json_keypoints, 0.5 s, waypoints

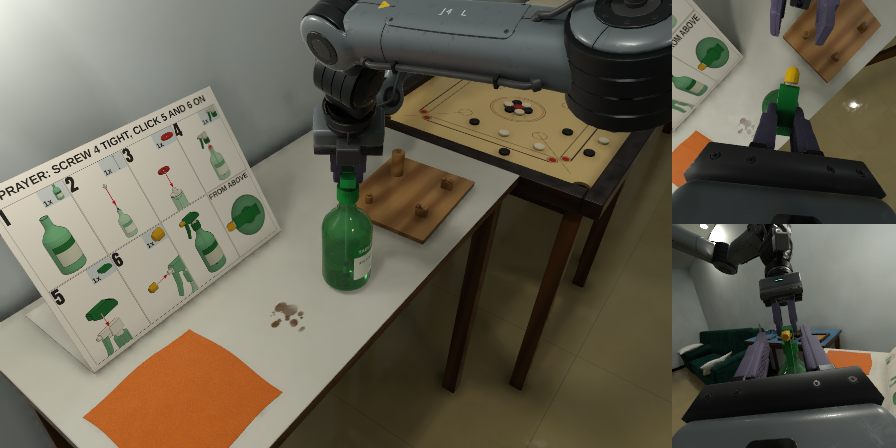R 453 -60 234, 22 93 29, 97 -22 0, 45. L 479 49 231, -9 -37 -93, -97 23 0, 23. Base. Camera 643 749 705, -16 -76 -63, -98 20 0
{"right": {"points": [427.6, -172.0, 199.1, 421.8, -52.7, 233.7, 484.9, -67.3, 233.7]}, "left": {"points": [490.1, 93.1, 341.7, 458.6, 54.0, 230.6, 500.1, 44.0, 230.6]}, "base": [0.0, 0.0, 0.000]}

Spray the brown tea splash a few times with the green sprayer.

{"right": {"points": [427.8, -172.0, 199.2, 422.1, -52.7, 233.8, 485.1, -67.3, 233.8]}, "left": {"points": [490.4, 93.3, 342.9, 470.0, 51.5, 231.8, 489.4, 46.8, 231.8]}, "base": [0.1, 0.1, 0.000]}
